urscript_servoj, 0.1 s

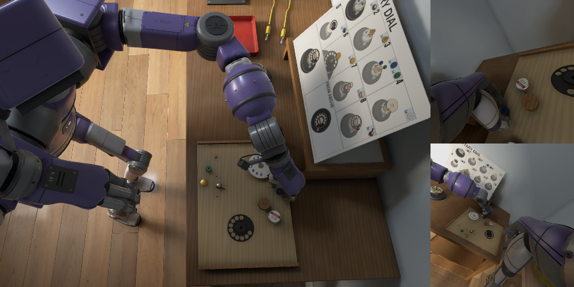R joints -22 114 116 134 114 -101 60, 311 -182 1202, 0 0 -100, 97 25 0, 96, tips 15 -12 123, 21 106 124, 4 106 125, -13 107 122. L joints 115 23 -93 76 65 -52 37, 656 18 888, 0 0 -100, -91 42 0, 17, tips 15 -24 124, 15 -70 125, 6 -43 74, -10 -40 66. Torso joints 381. Base. Camera 531 -255 1732, -10 39 -92, 95 30 2
servoj([-0.3779, 1.9829, 2.0237, 2.3309, 1.9865, -1.7616, 1.0479]) # right
rq_move(0) # right
set_thumb([0.015, -0.012, 0.123]) # right
set_index([0.021, 0.106, 0.124]) # right
set_middle([0.004, 0.106, 0.125]) # right
set_ring([-0.013, 0.107, 0.122]) # right
servoj([2.0050, 0.3992, -1.6245, 1.3232, 1.1413, -0.9125, 0.6384]) # left
rq_move(210) # left
set_thumb([0.015, -0.024, 0.124]) # left
set_index([0.015, -0.070, 0.125]) # left
set_middle([0.006, -0.043, 0.074]) # left
set_ring([-0.010, -0.040, 0.066]) # left
set_torso([0.381])
set_base([0.000, 0.000, 0.0000])

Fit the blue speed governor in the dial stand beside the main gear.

servoj([2.0010, 0.4000, -1.6245, 1.3200, 1.1389, -0.9081, 0.6363]) # left
rq_move(209) # left
set_middle([0.006, -0.044, 0.074]) # left
set_base([0.000, 0.000, 0.0002])
